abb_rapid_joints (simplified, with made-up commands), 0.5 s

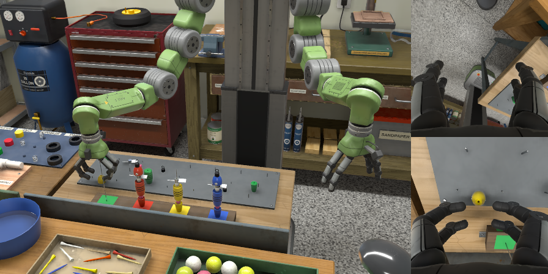R joints 29 24 9 65 138 122 15, 517 -440 34, 0 1 -100, -7 100 1, 42, tips 19 -29 131, 18 29 131, -18 29 131, -18 -29 131. L joints 20 5 63 40 127 138 -130, 538 365 162, 0 1 -100, 53 -85 -1, 126, tips 18 74 147, 18 -74 147, -18 -74 147, -18 74 147. Torso joints 825. Base. Camera 1589 222 871, -84 -22 -50, -24 97 -2
T_ROB_R: MoveAbsJ [29.2,24.3,8.7,65.1,138.4,121.8,15.0], v10, fine, tool0;
T_ROB_R: g_MoveTo 42.4;
T_ROB_R: Set_thumb [18.8,-29.2,130.5];
T_ROB_R: Set_index [18.4,29.2,130.5];
T_ROB_R: Set_middle [-18.4,29.1,130.7];
T_ROB_R: Set_ring [-18.4,-29.2,130.7];
T_ROB_L: MoveAbsJ [20.1,4.8,62.9,40.1,127.4,137.7,-130.3], v10, fine, tool0;
T_ROB_L: g_MoveTo 126.1;
T_ROB_L: Set_thumb [18.4,74.0,146.6];
T_ROB_L: Set_index [18.4,-74.1,146.5];
T_ROB_L: Set_middle [-18.4,-74.1,146.5];
T_ROB_L: Set_ring [-18.4,74.1,146.5];
Set_torso [825.0];
Set_base [0.0,0.0,0.0];

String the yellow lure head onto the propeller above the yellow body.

T_ROB_R: MoveAbsJ [29.4,24.3,8.0,64.7,139.4,119.3,16.7], v20, fine, tool0;
T_ROB_R: g_MoveTo 42.2;
T_ROB_R: Set_index [18.4,29.0,130.5];
T_ROB_R: Set_ring [-18.4,-29.3,130.6];
Set_base [0.0,-0.1,0.0];
